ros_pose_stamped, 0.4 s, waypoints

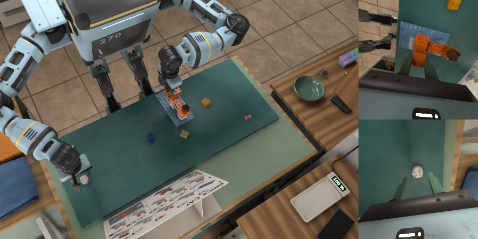R 513 -394 871, -1 1 -100, 5 -100 -1, 49. L 377 74 946, 0 0 -100, 100 2 0, 31. Base. Camera 981 -294 2019, -38 27 -88, 51 86 4
right_pose: {position: {x: 0.5133, y: -0.3942, z: 0.8706}, orientation: {x: -1.000, y: -0.024, z: 0.004, w: 0.005}}
right_gripper: {position: 0.0486}
left_pose: {position: {x: 0.3772, y: 0.0738, z: 0.9457}, orientation: {x: -0.700, y: -0.714, z: 0.000, w: 0.003}}
left_gripper: {position: 0.0306}
base: {forward: 0.0000, left: 0.0000, turn_left: 0.000}

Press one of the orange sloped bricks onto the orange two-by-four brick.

right_pose: {position: {x: 0.5130, y: -0.3942, z: 0.8705}, orientation: {x: -1.000, y: -0.024, z: 0.004, w: 0.005}}
left_pose: {position: {x: 0.3773, y: 0.0777, z: 0.9375}, orientation: {x: -0.702, y: -0.712, z: 0.000, w: 0.003}}
left_gripper: {position: 0.0183}
base: {forward: 0.0001, left: -0.0001, turn_left: 0.000}
